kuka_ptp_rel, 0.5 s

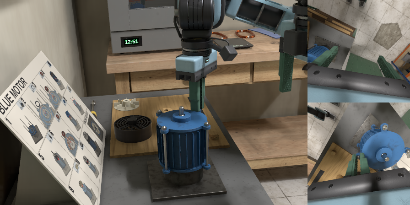R joints 143 23 -103 88 112 -88 113, 530 -95 164, 1 0 -100, 77 64 0, 9. L joints 143 36 -82 106 116 -104 75, 431 144 251, 0 0 -100, 0 100 0, 110. Torso joints 378. Base. Camera 837 624 479, -25 -90 -36, -95 29 -6

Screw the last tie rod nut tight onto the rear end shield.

R: PTP_REL {A1 0.09, A2 0.13, A3 -0.07, A4 0.28, A5 -0.08, A6 0.04, A7 0.53}
R: GRIP(24.2)
